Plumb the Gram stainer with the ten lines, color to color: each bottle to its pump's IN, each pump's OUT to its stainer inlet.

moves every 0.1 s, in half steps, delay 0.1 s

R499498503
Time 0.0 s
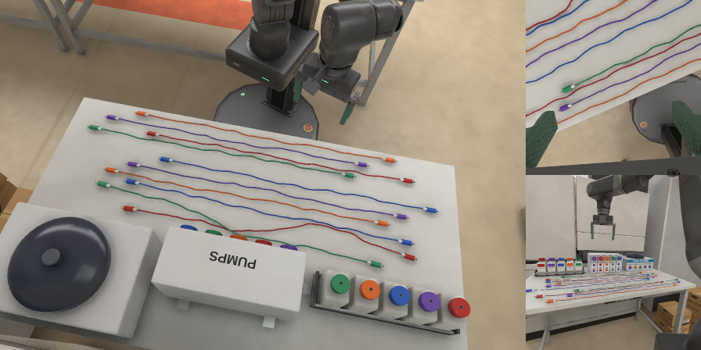C562 R539668380500600500416500554110e531604472

B504502505
B513507518
B524515535
B534521550
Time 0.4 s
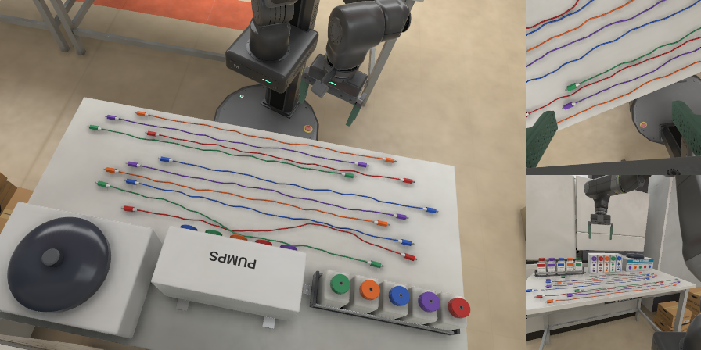C562 R546668376500600500413500549110e534604467

B541526560
B544528564
B544528563
B539525558
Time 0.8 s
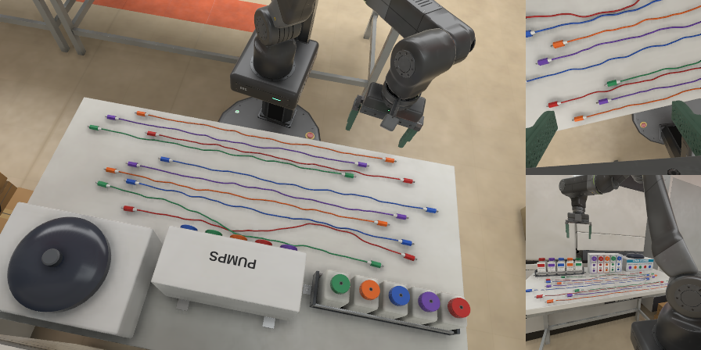C562 R576668359500600500405500532110e546604447

B532520547
B522513532
B510506515
hold
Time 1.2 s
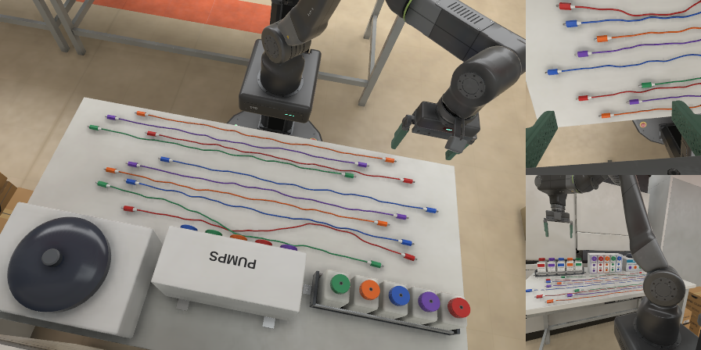C562 R594668353500600500402500522110e554604437

hold
hold
hold
hold
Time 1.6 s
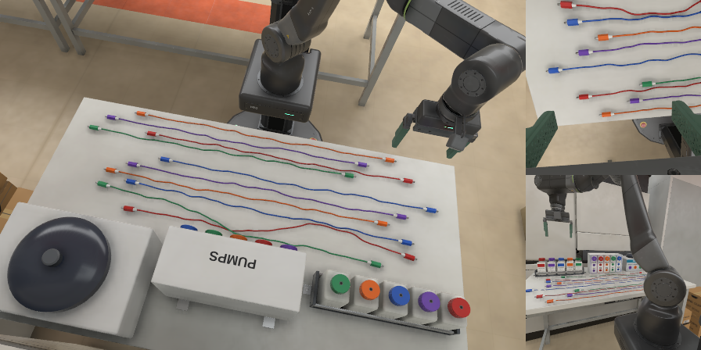C562 R593668353500600500403500522110e554604437

hold
hold
R498506502e500508500
R498522502e500524500
R498538502e500538500
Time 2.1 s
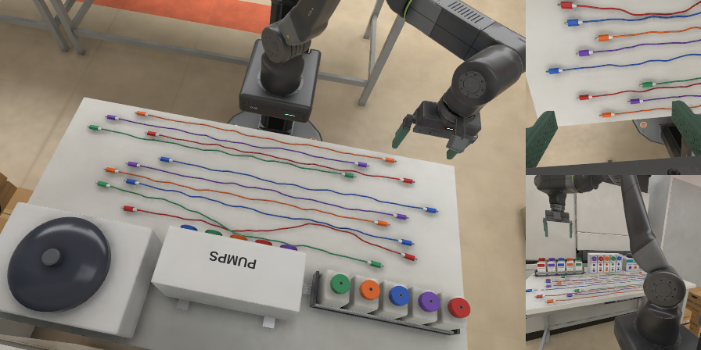C562 R593669353500600500402500522110e554605437

R498546502e500542500
R498548502e500542500
R498544502e500542500
R498534502e500542500
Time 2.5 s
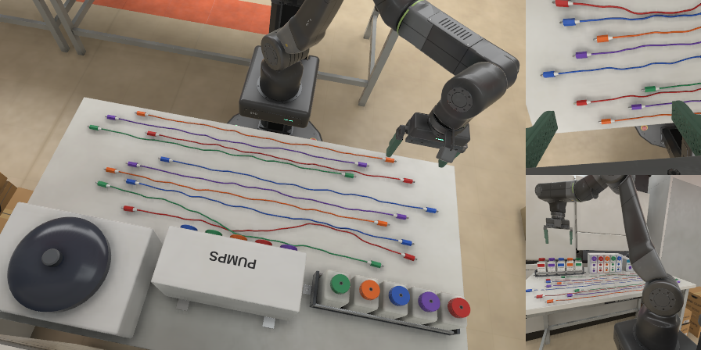C562 R593680353500600500402500522110e555616437

R498516502e500530500
hold
hold
hold
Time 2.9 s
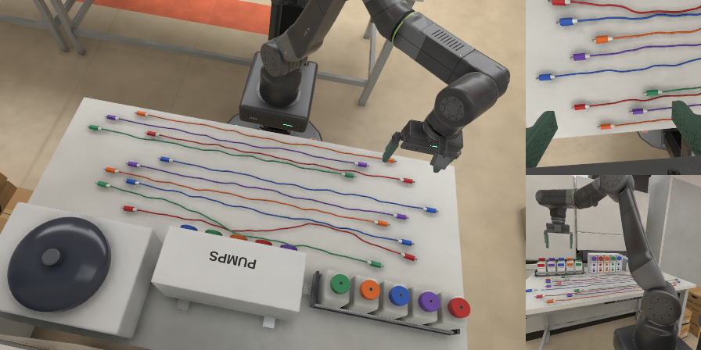C562 R593683353500600500402500522110e554620437

hold
hold
E489503
E467508
E446513
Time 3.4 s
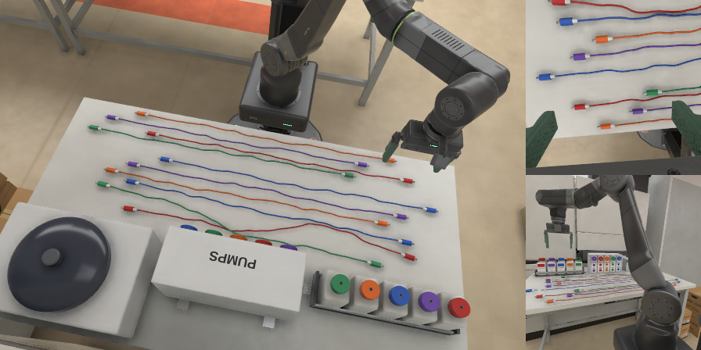C562 R593684353500600500402500522110e554619437

E440514
E456511
hold
hold
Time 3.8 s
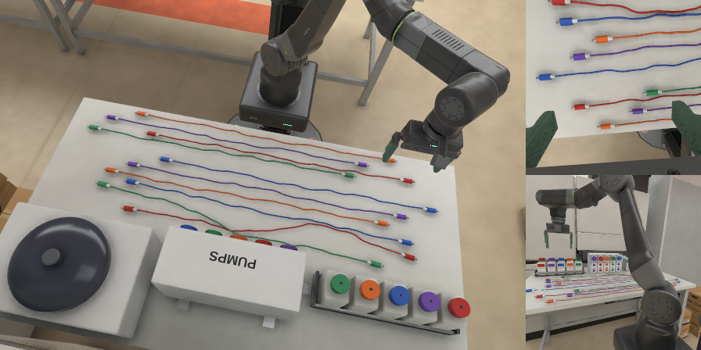C562 R593684353500600500402500522110e554619437

hold
hold
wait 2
R484502502498504500500
R465506500496510501460
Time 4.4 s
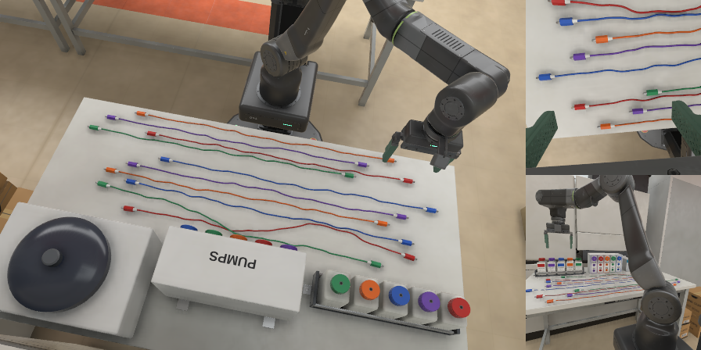C562 R593684353500600500402500522110e554619437

R436514498494516501460
R409520498492522502460
R387524497491528504500
R376528495491532504500
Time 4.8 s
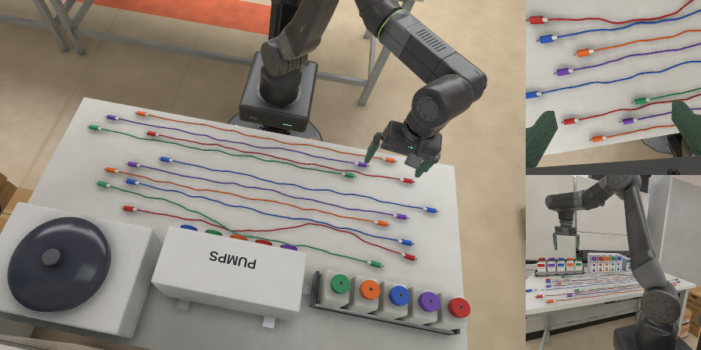C562 R577688352498600495407500536104e546616442

R372530494491534506460
R370528495489534507460
R370528495490534509460
R370530495492534508460
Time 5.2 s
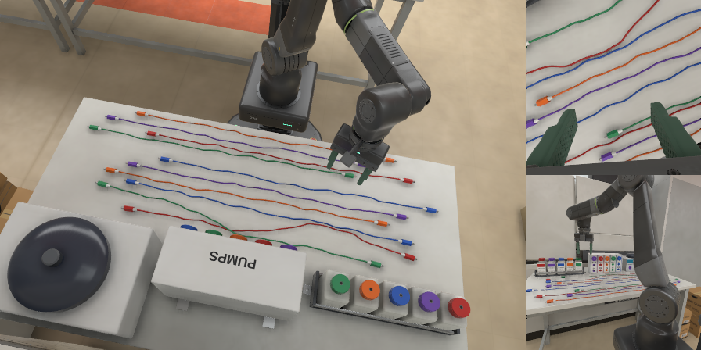C562 R549694351493599489419500559070e538614446

R370530495492534508462
R370528497492534510500
R370528497492534510500
R370530495492532510500
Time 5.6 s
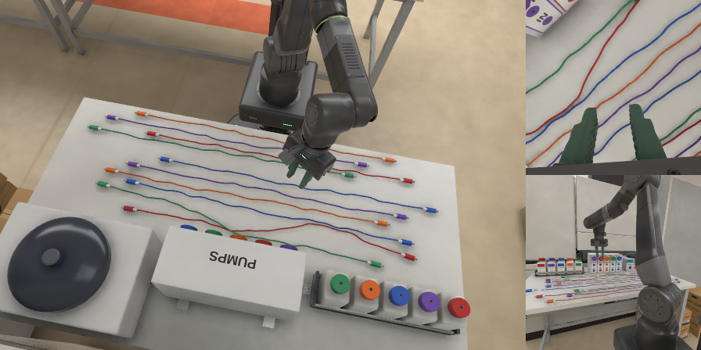C562 R520701350484598487437500578024e532614444

R370528495492532512500
R370528497494534512500
R370530497494534512500
R370530497494534512500
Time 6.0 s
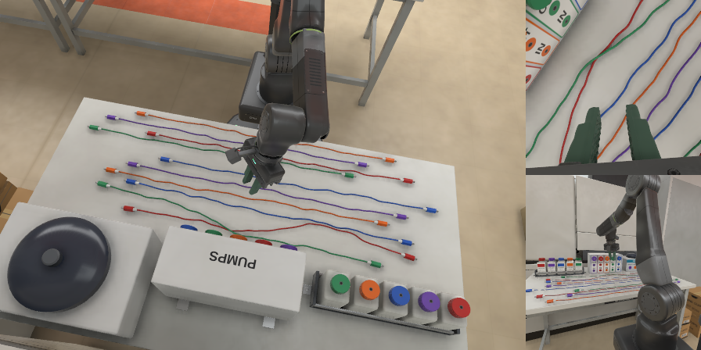C562 R492708349473596488458500591024e526616437

R368528497497534513500
R368528497497534513500
R370532497497534513500
R372536498499534513500
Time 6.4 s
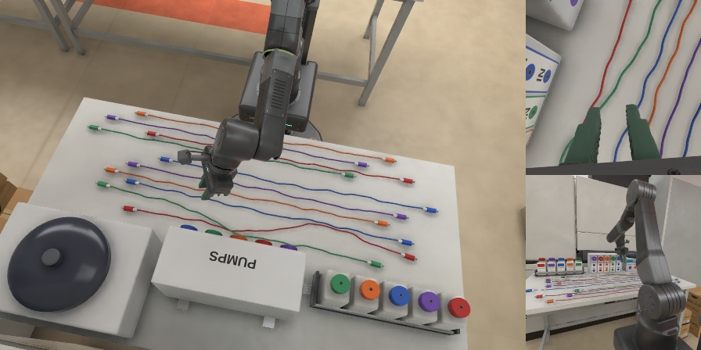C562 R463714348463593493483500599024e516622426

R375540500499534513500
R379544499499534513500
R391544498501530512500
R405542499503526512500
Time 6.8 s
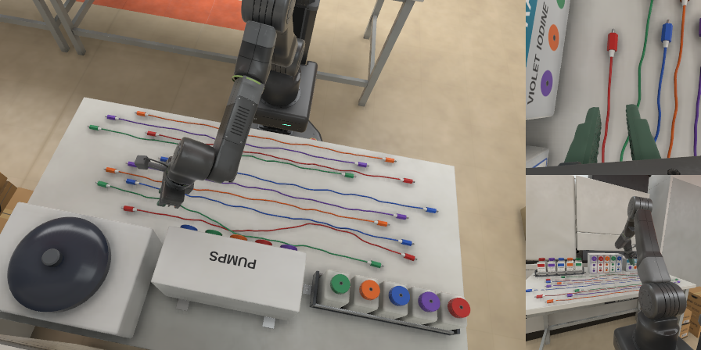C562 R436724348455589504509500600024e503632414

R433530501502520508500
R459518501499512506500
R484506500
hold
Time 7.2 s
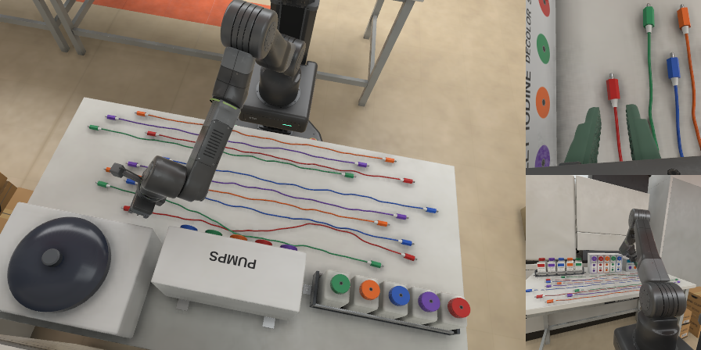C562 R423730348452587510521500598024e498637409

R500498500500500500500
hold
hold
hold
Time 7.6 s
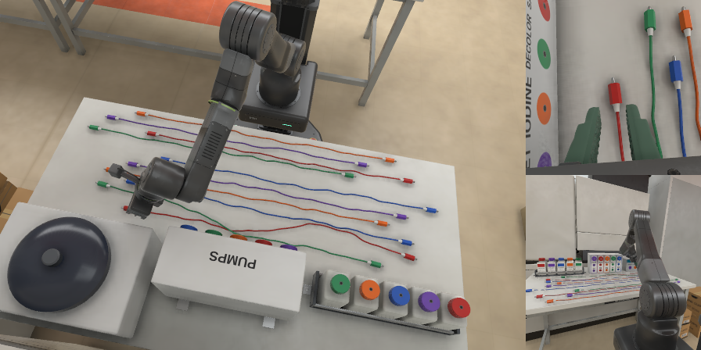C562 R422730347451587511521500598024e497638409

hold
R503498503
R505496503
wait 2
R500498502
hold
R498504502
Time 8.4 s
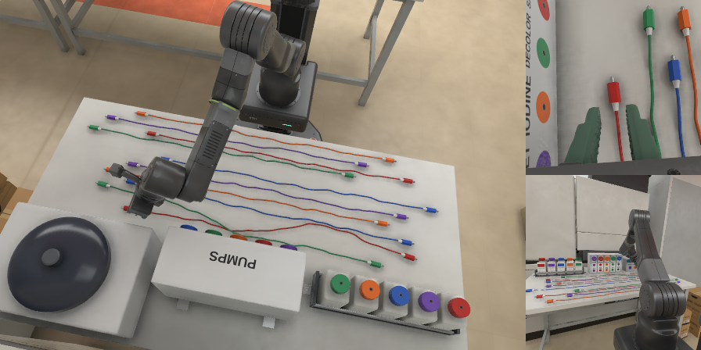C562 R423730348451587511521500598024e498638409

R493512504500498500500
R485526505500496500500
R477538509500494500500
R477542509500494500500
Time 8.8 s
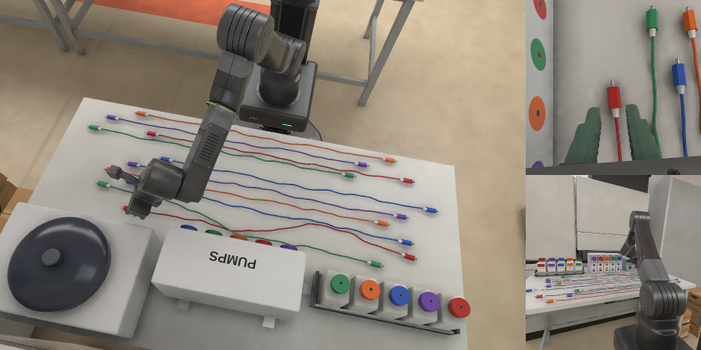C562 R420734348451587510519500598024e496639408

R481536506
R487526505500498500500
R490514502
R497506503
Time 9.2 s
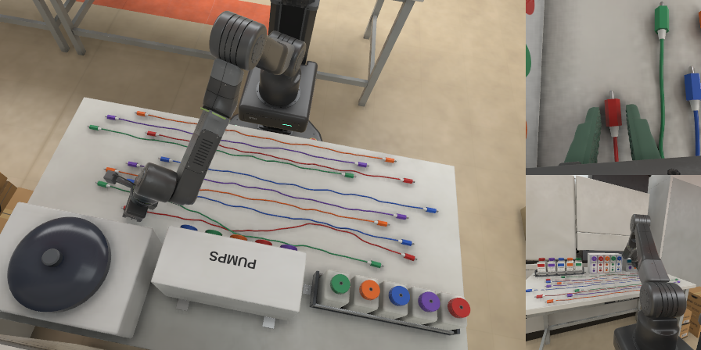C562 R416742349451587509517500599024e492643406

hold
hold
R502498502498500502476
hold
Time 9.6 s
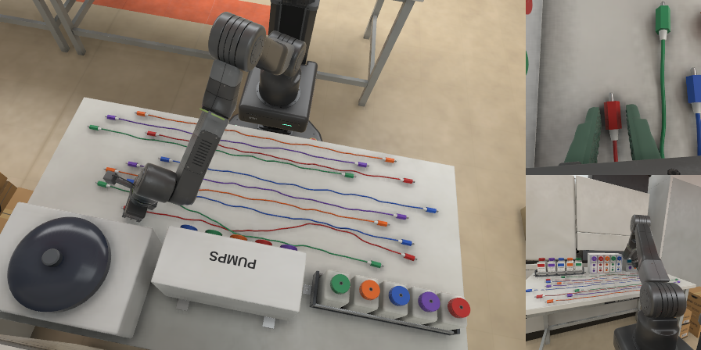C562 R415742350451587508517500599024e492643406

R500498500500500500500
R500498500
hold
hold
R503488505
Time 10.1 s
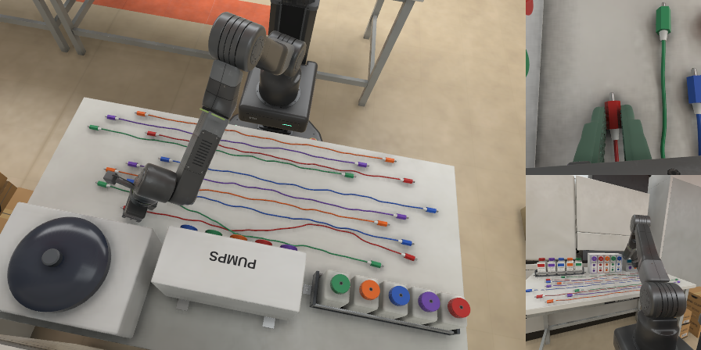C562 R415742349451587508517500599014e492643406

R506474507
R512454509500496500500
R525438509500490500500
R546426506500482500500
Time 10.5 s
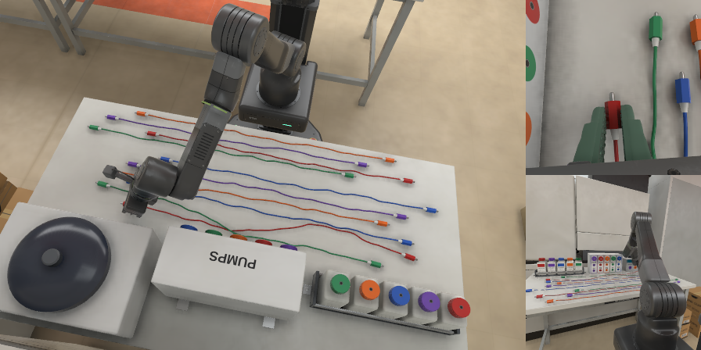C562 R417735351450587507514500599014e493640409

R567420499500472500500
R586420491500464500500
R599428486500460500500
R608442480500456500500
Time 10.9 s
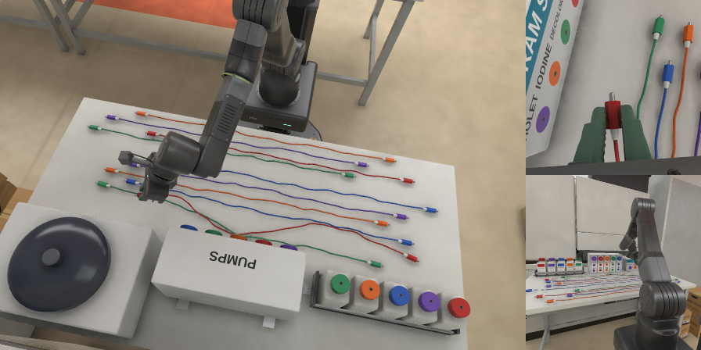C562 R436717349450586494487500599014e508625423

R613458474500456500500
R619478471500456500500
R622494466500456500500
R623502464500456500500
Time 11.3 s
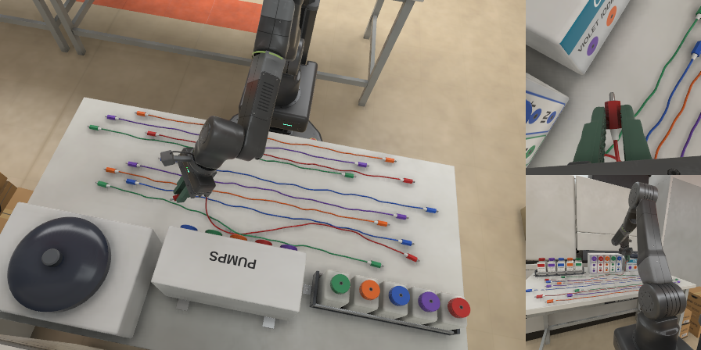C562 R458711343453586479459500591014e516620430

R625506464500456498500
R627506463498456498500
R625508464498454500500
R619512465500454500500
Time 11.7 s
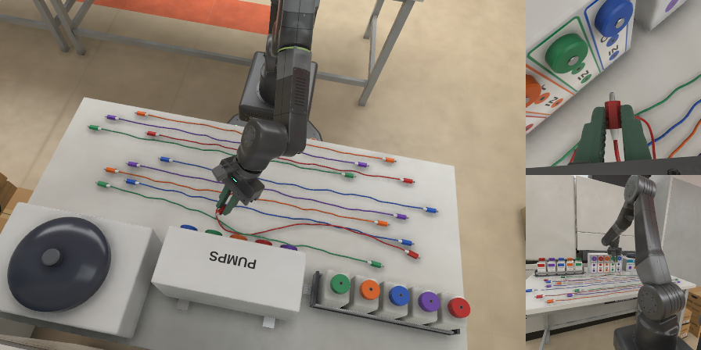C562 R486712335463586464431500572014e525618433

R609520465500456498500
R585538468500456498500
R557556473500458498500
R527568475498460498500
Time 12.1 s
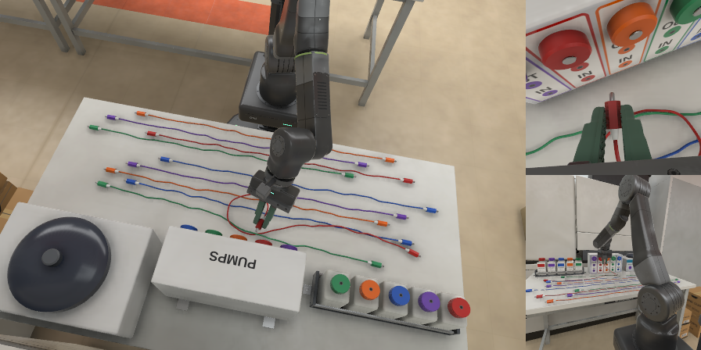C562 R507719328477586454411500545014e531618432

R509572477498466500500
R499562480500474500500
R496546480500484500500
R495526487
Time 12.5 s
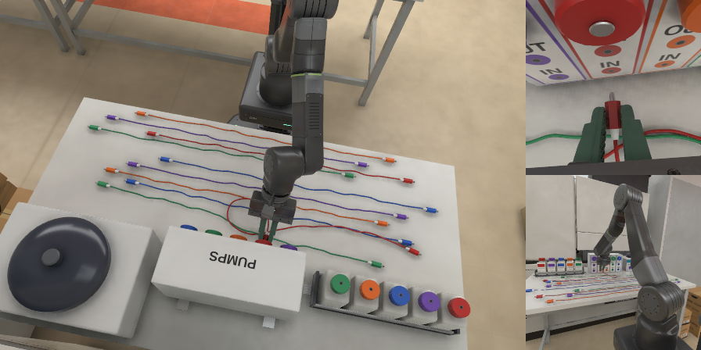C562 R509735322488586450403500522014e530624420

R498512492500498500500
R499502496
hold
hold
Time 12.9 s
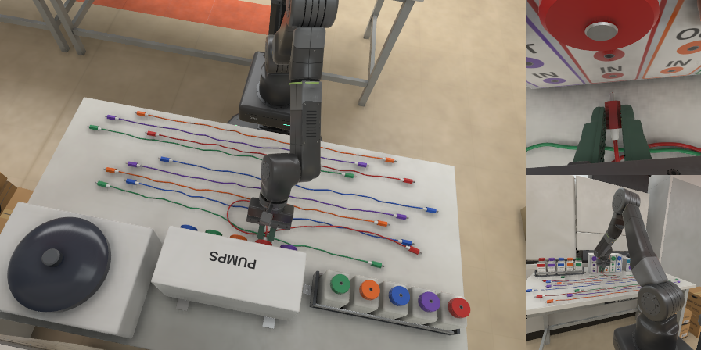C562 R509736320489586450402500521014e529626418

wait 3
R498500502
hold
R498498502
hold
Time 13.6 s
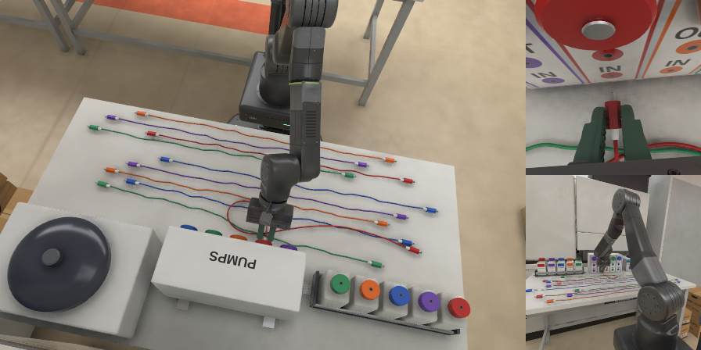C562 R509736320489586450402500521014e529626418

hold
R496500491498500500500
R494500481
R493500479
R494496483
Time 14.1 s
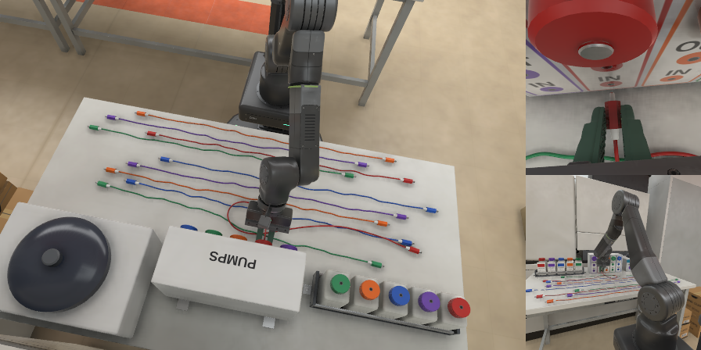C562 R508737317489585449402500521014e529627415

R496496484
R496498482
R494498481
R493498479
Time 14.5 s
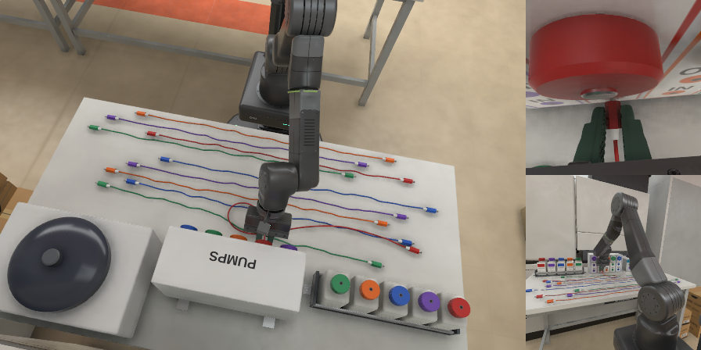C562 R507737314489586450402500521014e529629413

R496498484
hold
hold
R499498494496500499500
R500498500498500500510
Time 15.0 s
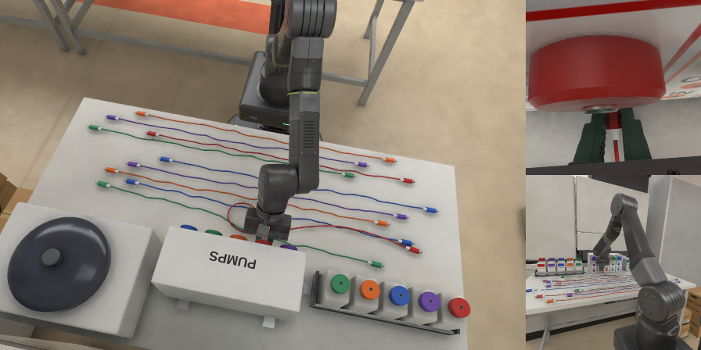C562 R507737314489586451402500521014e529629413

R498498502
hold
hold
hold
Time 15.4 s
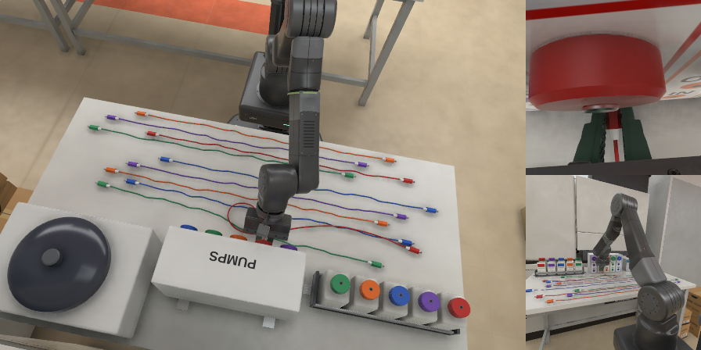C562 R507737314489586451402500521018e529628413

hold
R501498504
hold
hold
